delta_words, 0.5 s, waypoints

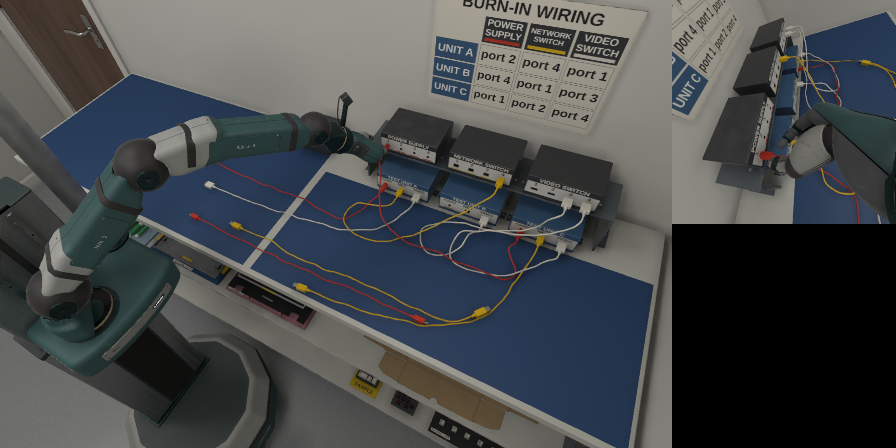R 32 738 845, 22 53 82, 72 47 -50, 9, tips 15 30 125, 15 64 125, 7 43 73. Base. Camera 1819, -8 78 62, 100 10 0

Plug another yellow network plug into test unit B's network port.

R left 43 down 13 near 7 tipnear 7 ccw 9 tipright 3 open 8t500495500i500505500m500501501 B500500500
